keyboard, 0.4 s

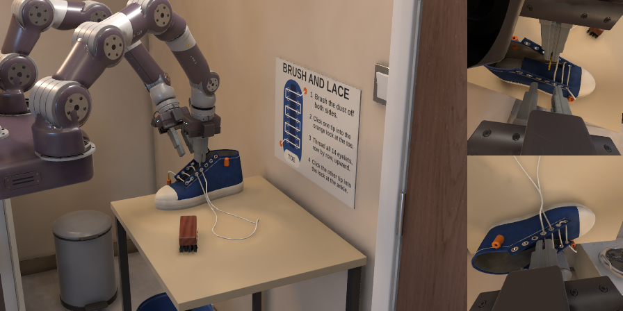R -101 648 1747, -9 99 7, -86 -4 -51, 2. L -142 651 1811, 39 78 -48, -83 8 -55, 26. Base. Camera 782, 0 35 94, 100 1 0

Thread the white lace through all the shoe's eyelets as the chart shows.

R> a4 f3 w6 k5 l3 x2 L> a2 f18 w4 k1
